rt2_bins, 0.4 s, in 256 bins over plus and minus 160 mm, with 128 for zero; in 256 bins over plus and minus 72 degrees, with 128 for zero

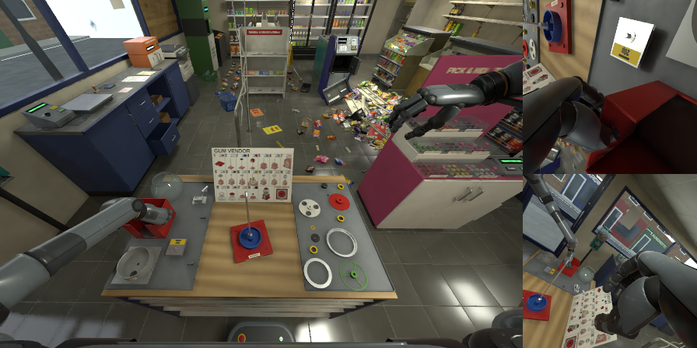R 518 -360 573, 8 39 -92, 18 90 40, 33, tips 17 22 124, 26 71 125, 6 71 125, -13 40 67. L 549 453 105, 60 27 -75, 11 90 41, 0, tips 17 -41 123, 25 -59 124, 6 -54 125, -13 -52 121. Base. Head 0 46. Camera 131 0 812, 70 0 -72, 0 -100 0

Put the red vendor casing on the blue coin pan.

0 128 128 128 128 128 128 169 128 128 128 128 128 128 128 128 128 128 128 128 128 128 130 128 128 128 255 129 126 126 128 130 127 128 130 127 128 128 128 128 128 128 128 128
